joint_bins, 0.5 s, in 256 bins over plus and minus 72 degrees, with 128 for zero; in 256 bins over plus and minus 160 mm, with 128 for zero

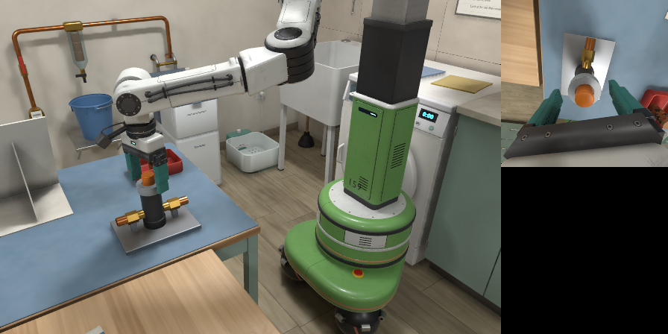R joints -55 76 96 77 -78 -81 137, 851 118 938, 0 0 -100, 34 -94 0, 88. Torso joints 515. Camera 1068 933 1415, -46 -75 -48, -85 53 -1

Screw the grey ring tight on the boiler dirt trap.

120 138 123 150 131 129 116 237 128
